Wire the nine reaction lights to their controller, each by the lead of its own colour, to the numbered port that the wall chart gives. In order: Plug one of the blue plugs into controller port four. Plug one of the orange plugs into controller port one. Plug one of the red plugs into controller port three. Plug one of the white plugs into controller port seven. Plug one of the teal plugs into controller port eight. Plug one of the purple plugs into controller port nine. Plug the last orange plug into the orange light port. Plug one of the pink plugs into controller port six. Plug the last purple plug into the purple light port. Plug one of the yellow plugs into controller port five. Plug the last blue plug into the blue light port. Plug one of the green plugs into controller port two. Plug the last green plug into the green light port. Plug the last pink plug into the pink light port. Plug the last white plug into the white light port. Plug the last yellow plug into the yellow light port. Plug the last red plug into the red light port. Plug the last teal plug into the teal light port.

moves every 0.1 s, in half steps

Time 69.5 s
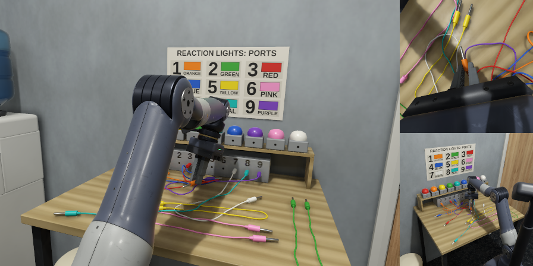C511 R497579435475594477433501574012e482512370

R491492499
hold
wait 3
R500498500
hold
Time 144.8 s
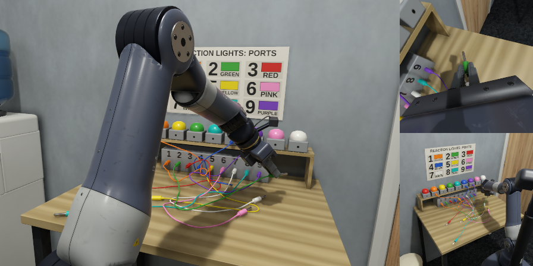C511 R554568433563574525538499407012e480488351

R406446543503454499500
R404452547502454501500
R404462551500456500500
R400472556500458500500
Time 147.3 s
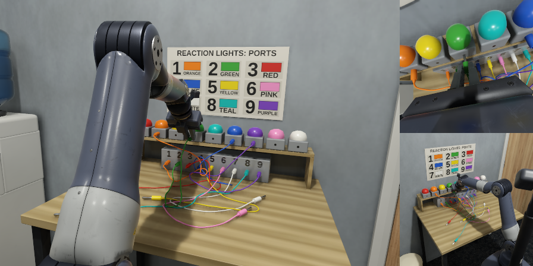C511 R492555483520573565595500470013e469491362

R512498529
R509498526
R509498523
R507498514
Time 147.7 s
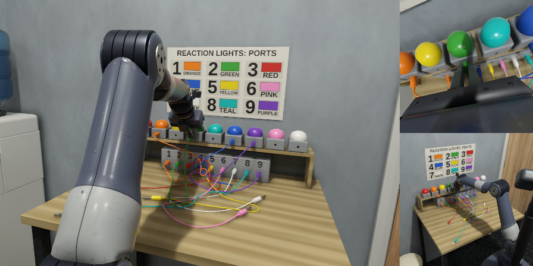C511 R494555487521574565595499470013e469494367

hold
R503498502
R501498496
R500498493
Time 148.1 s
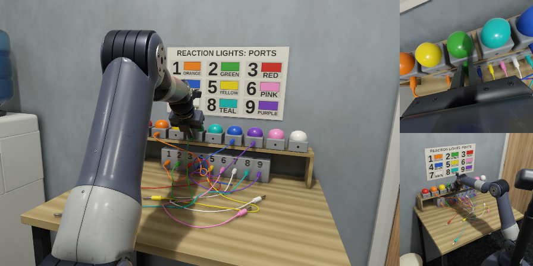C511 R494555487521573565595500470013e469494366

hold
hold
R501498496500502500513
hold
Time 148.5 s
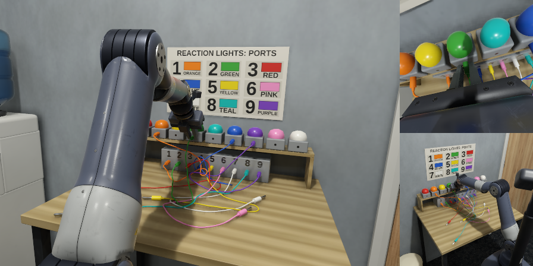C511 R494555487521573565595500470021e469493366

hold
hold
R501496496
R497486486
R497476472
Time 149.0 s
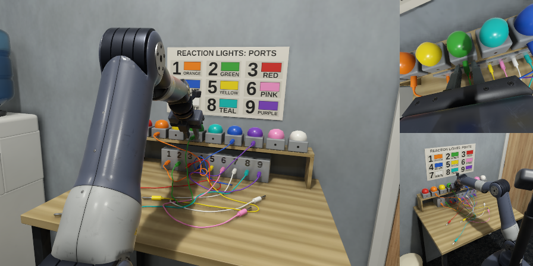C511 R493554486521573565595500469026e469493364

R509478443500504500500
R524486417499510502500
R538502403499514502500
R548520402497516501500
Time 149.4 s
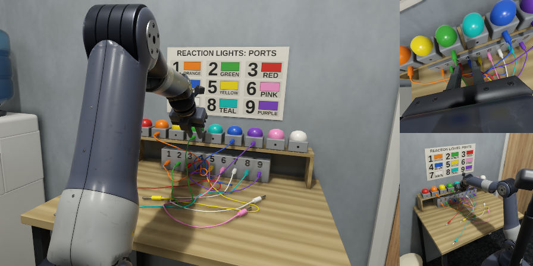C511 R496551473524573564594500465026e468486351

R552530405498516499500
R550534406500516500500
R550538406499518502500
R548542410497520501500
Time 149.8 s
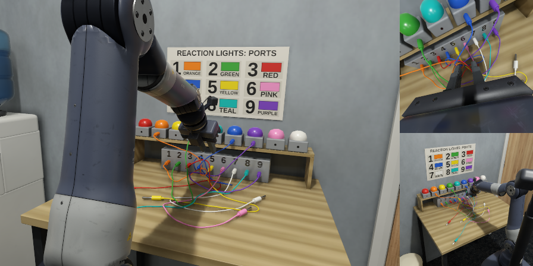C511 R509559450532573560588500453026e468483339

R550550411498520499500
R549552412500520500500
R548552414500518500500
R548552414498518499500
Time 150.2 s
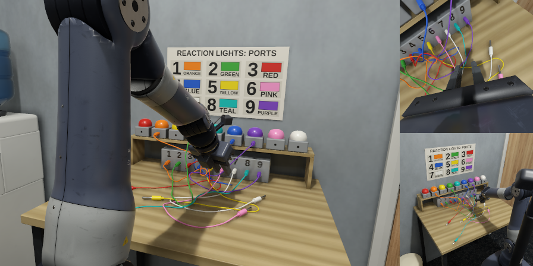C511 R519570430540573555580500441026e468481332

R547552416498518499500
R543548421500518500500
R533538440500514500500
R520524463498508499500
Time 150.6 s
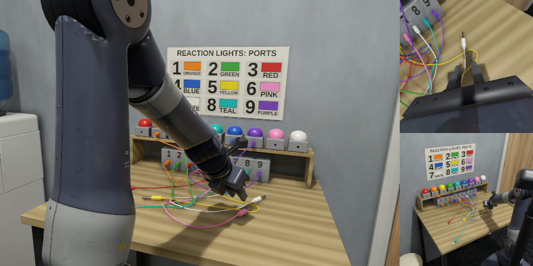C511 R528580414546573550573500431026e468481329

R511512481
R504502493500502500500
hold
hold
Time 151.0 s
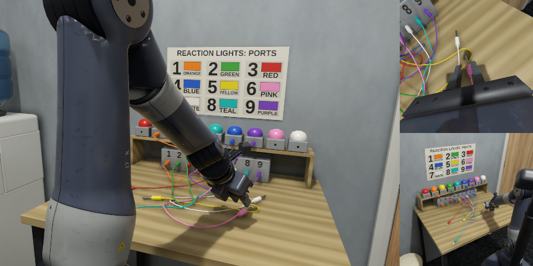C511 R529582412547573549571500430026e469481329

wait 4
R500500500
hold
hold
R502508501500502500493
R503516499500504500500
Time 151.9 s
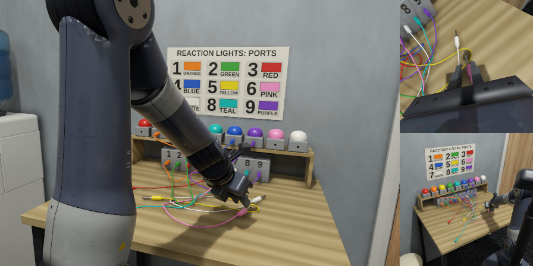C511 R529583412548574548571500429019e469481330

R501522498
R499524494
R499522497
R501520498
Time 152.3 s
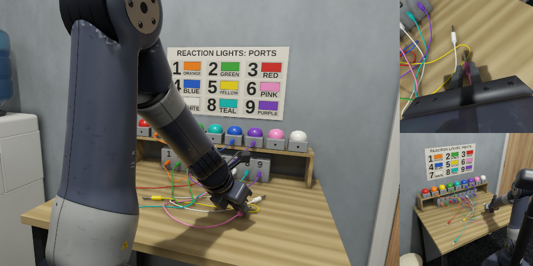C511 R529587411548574548570500429019e471482334

R500512500
hold
hold
R500500500500500500481
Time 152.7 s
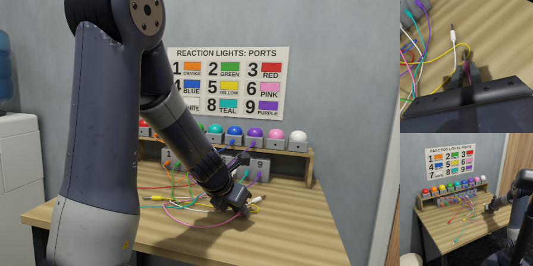C511 R529589411548574548570500429018e472482335

hold
hold
hold
R501496498
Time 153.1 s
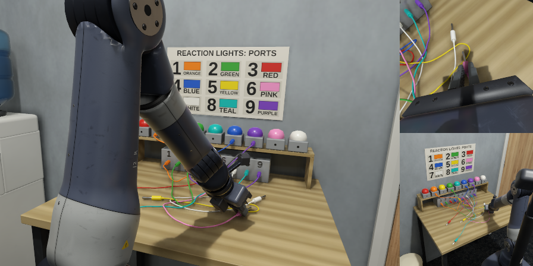C511 R529589411548574547570500429013e472482335

R501484498
R502470501
R510456514500496500500
R520446528500490500500
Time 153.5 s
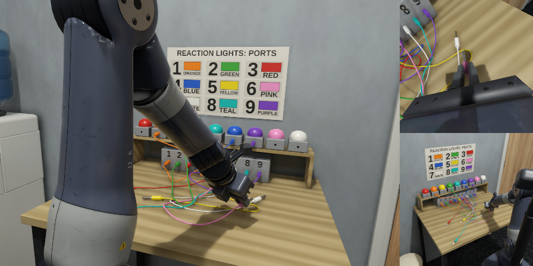C511 R530583413548574548571500430012e470482331

R528448540500484500500
R538452552500478500500
R545456559500476500500
R552452566500474500500
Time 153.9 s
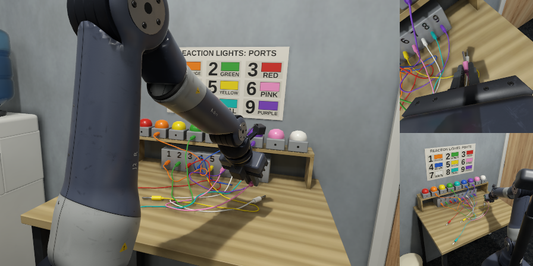C511 R540571425539574555581500442013e473482334

R553450569500472500500
R553448569503472499500
R551448568503474499500
R551450568501474498500
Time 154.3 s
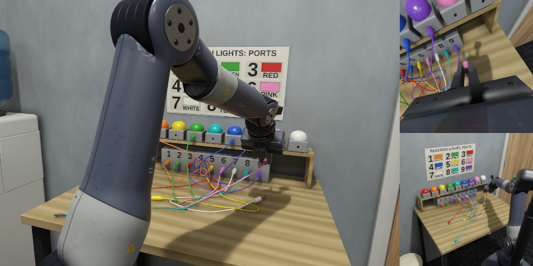C511 R552560440527574562591500459013e482486343

R546458564501476498500
R544468560501482498500
R534482549
R524494540500498500500
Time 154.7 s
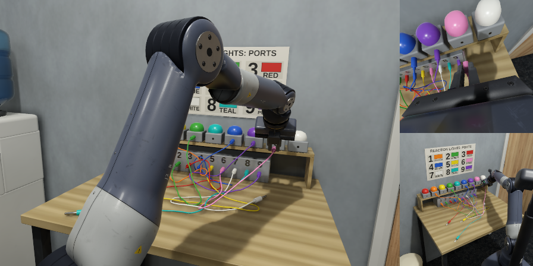C511 R560555452521574564595500469013e492492352

R514498526
hold
R500498500
hold
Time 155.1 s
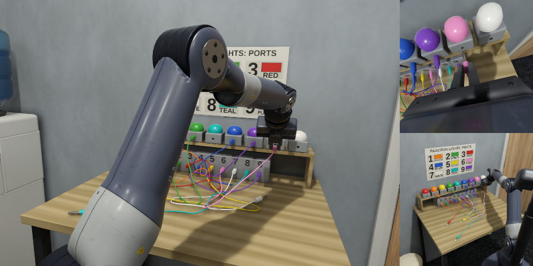C511 R562555455521574564595500470013e494494355

hold
R501498498
hold
R502498501
R503496507
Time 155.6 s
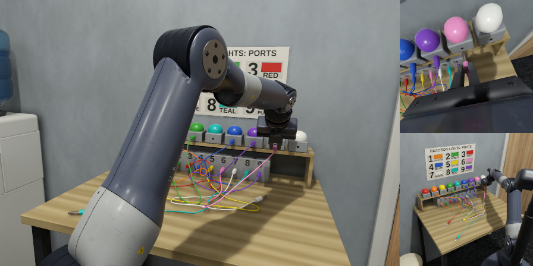C511 R562555456521574564595500469013e494494355

R504496512
R504498515503500499500
R508498520
R509498526
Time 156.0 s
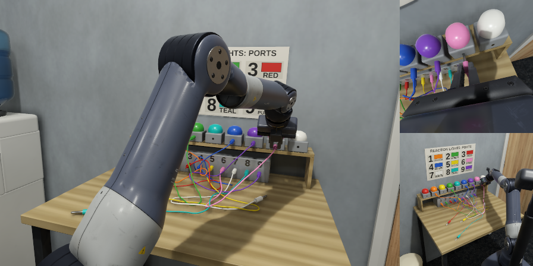C511 R563555460521573565595500470013e496496358

R509498530500500500500
R509498530
R508498527
R510498528
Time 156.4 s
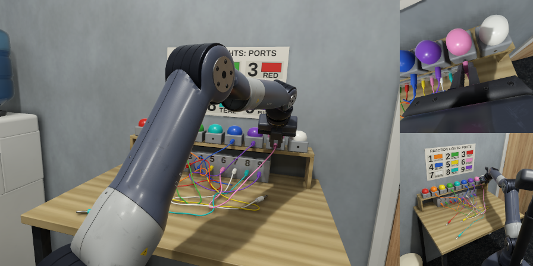C511 R565555464520574564595500470013e498499362

hold
R506496513
R502496504
R499496497
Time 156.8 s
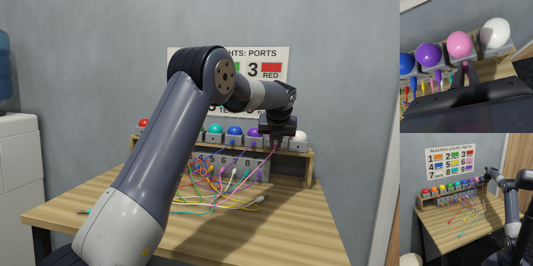C511 R565555465520574564595500470013e499500363

R498496496
hold
R499496497
hold
R499496497500500500514
hold
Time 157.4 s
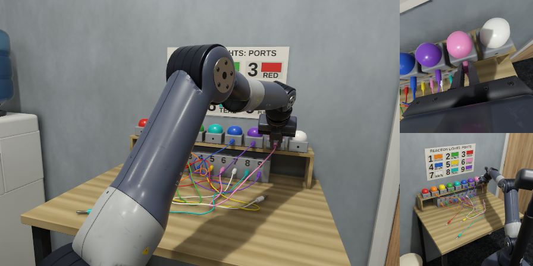C511 R565555465521574565595500470013e498499362

hold
hold
R498498496
R496488488
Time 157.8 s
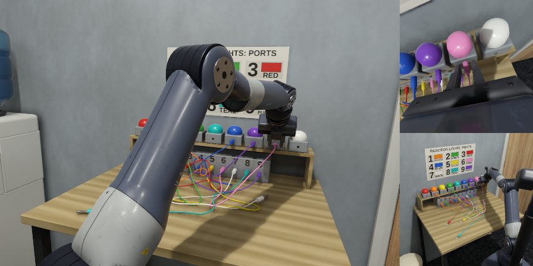C511 R565555464521574564595500470027e498499362

R493478474
R486484445500504500500
R479500419500508500500
R474524406500512500500
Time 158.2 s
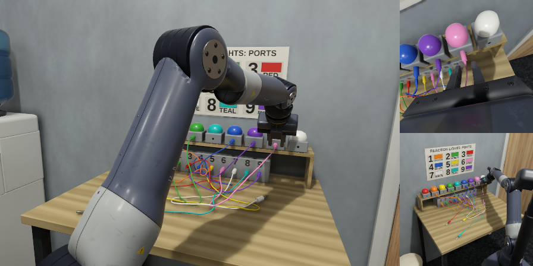C511 R562553453523573564594500467027e493493353

R473548410500514500505
R467570423499518502500
R461582440497522501500
R454588460498524499500
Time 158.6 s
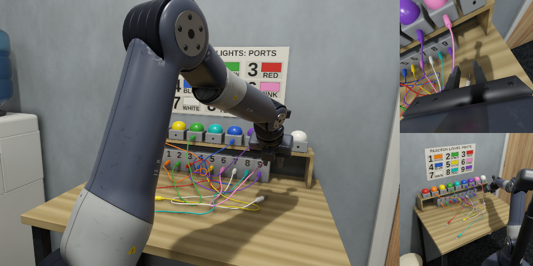C511 R556564438529573561590500456032e485487344

R453586476500524500500
R464566486499518502500
R475544491499512502500
R489522495500506500500
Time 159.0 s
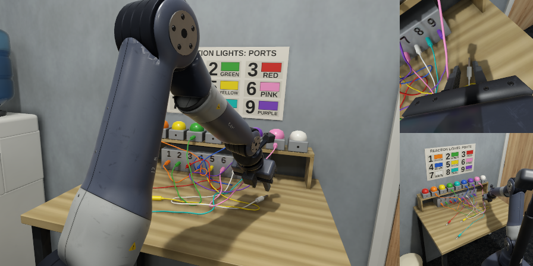C511 R547580433538574556582500443032e483487346

hold
hold
hold
R499508497
R499518494
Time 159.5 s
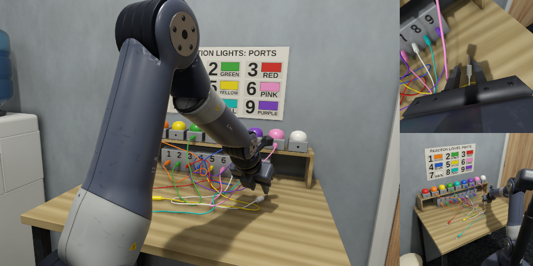C511 R546582433539573555581500442032e483487347

R501524496
R499526497
R501522498
R499518497
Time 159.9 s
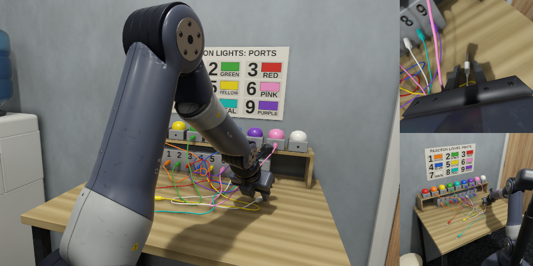C511 R546588432539574555582500442032e485488349

hold
R500502500
hold
R500500500500500500469
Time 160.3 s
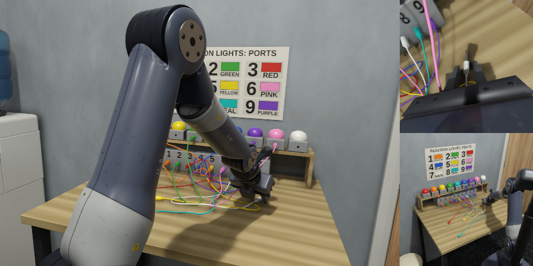C511 R546589432539574555582500442032e485489350

hold
hold
hold
hold
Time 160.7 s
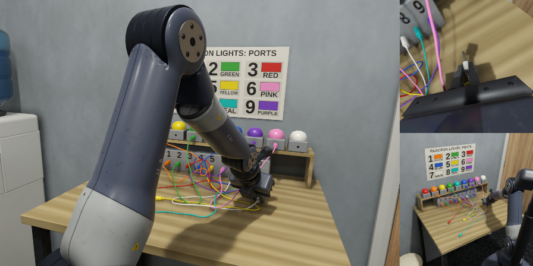C511 R546590432539574555582500442013e485489350

hold
R498492499
R498478499
R509460501500498500500
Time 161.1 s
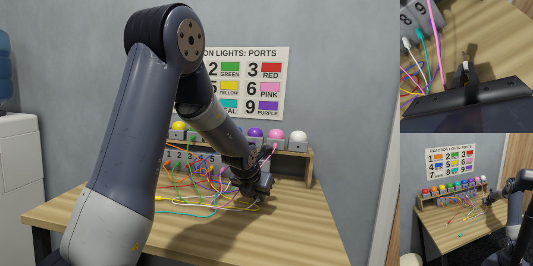C511 R546588432539574555581500442013e484488349

R520442506500492500500
R536434512500484500500
R554434517500476500500
R564436519500470500500
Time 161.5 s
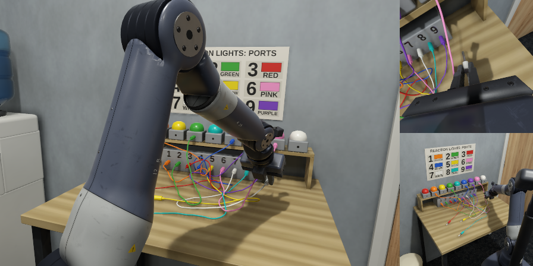C511 R552576434534574558586500449013e486488346

R568436521501468498500
R569436522501474498500
R567438525500484500500
R564446530500492500500
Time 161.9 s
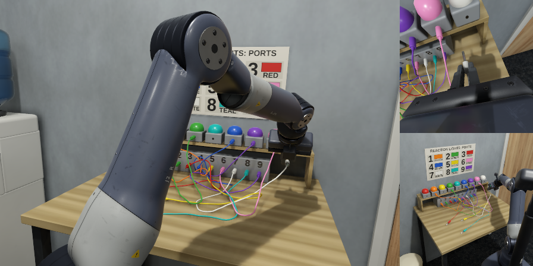C511 R569561440521574564595500469013e496492349

R555460539
R541474539
R526488534
R514496522
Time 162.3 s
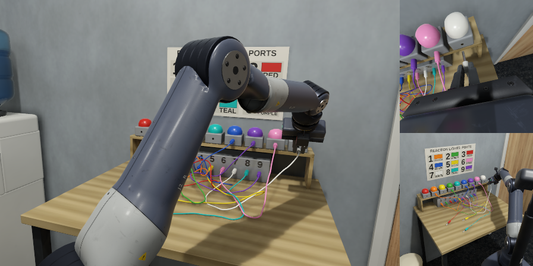C511 R579555448520574564595500470013e503498355

R504500508
R500498500
hold
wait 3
R498498496
